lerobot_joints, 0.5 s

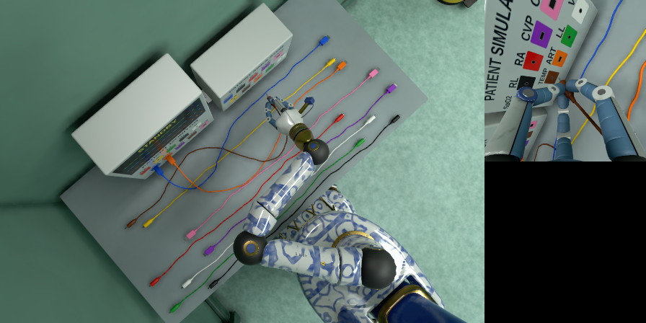R joints -46 90 -85 129 150 75 96, 602 -133 94, 82 -13 -55, -54 9 -83, 6, tips 0 -8 144, 12 3 146, -12 3 146. Torso joints 552. Base. Camera 454 125 1274, 6 -5 -100, -66 -75 0
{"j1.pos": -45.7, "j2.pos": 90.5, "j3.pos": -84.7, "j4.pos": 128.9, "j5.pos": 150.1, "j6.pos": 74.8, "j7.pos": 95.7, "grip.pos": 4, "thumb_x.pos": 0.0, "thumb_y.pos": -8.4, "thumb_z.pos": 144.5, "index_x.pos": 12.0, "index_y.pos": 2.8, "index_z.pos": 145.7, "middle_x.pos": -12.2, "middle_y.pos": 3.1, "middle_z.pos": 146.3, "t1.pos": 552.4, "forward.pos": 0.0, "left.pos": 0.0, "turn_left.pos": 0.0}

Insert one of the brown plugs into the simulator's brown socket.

{"j1.pos": -40.4, "j2.pos": 93.7, "j3.pos": -81.2, "j4.pos": 121.3, "j5.pos": 155.0, "j6.pos": 82.8, "j7.pos": 88.1, "grip.pos": 0, "thumb_x.pos": 0.0, "thumb_y.pos": -3.8, "thumb_z.pos": 142.1, "index_x.pos": 0.4, "index_y.pos": 0.3, "index_z.pos": 140.4, "middle_x.pos": 0.4, "middle_y.pos": -0.2, "middle_z.pos": 139.9, "t1.pos": 554.1, "forward.pos": 0.0, "left.pos": 0.0, "turn_left.pos": 0.0}
